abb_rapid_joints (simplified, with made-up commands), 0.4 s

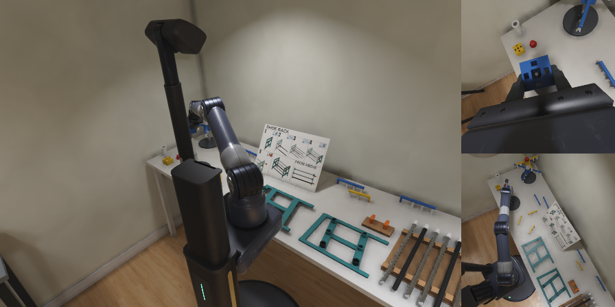R joints -59 66 34 12 44 -19, 434 687 294, 19 58 -79, 95 -31 0, 53. Torso joints 567. Base. Camera -598 -523 960, 66 58 -48, 62 -78 -10
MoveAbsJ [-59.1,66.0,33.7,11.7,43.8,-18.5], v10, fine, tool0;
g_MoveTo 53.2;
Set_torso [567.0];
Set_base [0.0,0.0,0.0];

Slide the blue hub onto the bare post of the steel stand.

MoveAbsJ [-59.1,68.8,35.3,12.4,39.5,-19.7], v150, fine, tool0;
g_MoveTo 43.7;
Set_base [0.0,0.2,0.0];
